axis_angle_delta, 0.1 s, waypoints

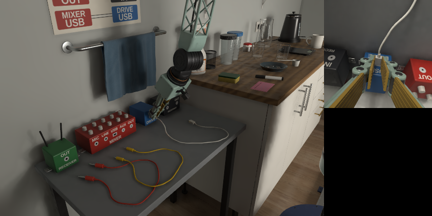R 329 -785 66, 0 -55 -83, 100 0 0, 15. Camera 1062 -56 584, -66 -62 -43, -67 74 -3

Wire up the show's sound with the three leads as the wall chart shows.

position: -0.1 -0.7 0.0; rotation: -0.99 -0.13 -0.01 0.7; gripper: 0.0
